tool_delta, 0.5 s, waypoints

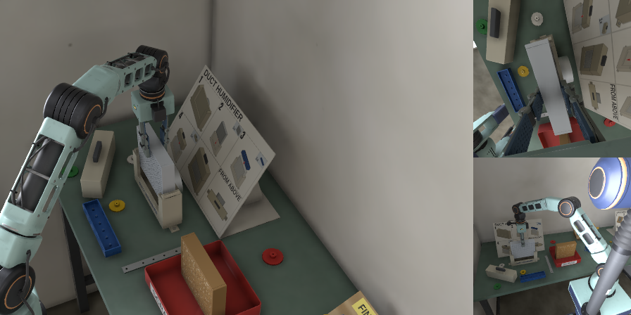R -157 1295 1399, 0 100 0, 89 -1 45, 35. Base. Camera 1507, 3 69 73, 100 -5 0

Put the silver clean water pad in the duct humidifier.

R499501556501500499490 B500500500
